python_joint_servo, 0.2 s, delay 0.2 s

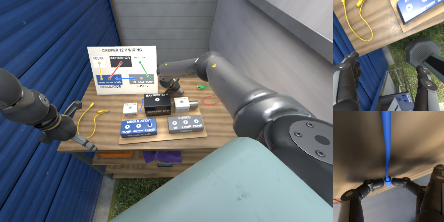R joints 80 28 -122 50 -57 -26 109, 698 -480 6, 30 -59 -75, 95 25 18, 14, tips 0 -18 129, 23 100 131, 0 13 130, -23 102 129. L joints 129 26 -128 123 -56 9 -146, 480 131 220, 17 0 -99, -83 -54 -15, 126, tips 0 76 145, 23 -74 147, 0 -74 147, -23 -74 147. Torso joints 801. Base. Head -31 52. Camera 119 -39 680, 52 -31 -79, -51 -86 0
right.servo_j([1.399, 0.483, -2.134, 0.870, -0.998, -0.450, 1.898])
right.gripper.move(0.014)
right.move_thumb(0.000, -0.018, 0.129)
right.move_index(0.023, 0.100, 0.131)
right.move_middle(0.000, 0.013, 0.130)
right.move_ring(-0.023, 0.102, 0.129)
left.servo_j([2.245, 0.448, -2.235, 2.143, -0.983, 0.160, -2.554])
left.gripper.move(0.126)
left.move_thumb(0.000, 0.076, 0.145)
left.move_index(0.023, -0.074, 0.147)
left.move_middle(0.000, -0.074, 0.147)
left.move_ring(-0.023, -0.074, 0.147)
torso.move(0.801)
base.move(0.000, 0.000, 0.000)
head.move(-0.538, 0.914)

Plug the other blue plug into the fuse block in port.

right.servo_j([1.395, 0.483, -2.134, 0.869, -0.991, -0.450, 1.899])
right.gripper.move(0.000)
right.move_thumb(0.000, -0.013, 0.127)
right.move_index(0.023, 0.101, 0.130)
right.move_middle(0.000, 0.004, 0.126)
right.move_ring(-0.023, 0.100, 0.131)
left.servo_j([2.245, 0.447, -2.235, 2.142, -0.983, 0.161, -2.555])
head.move(-0.541, 0.914)
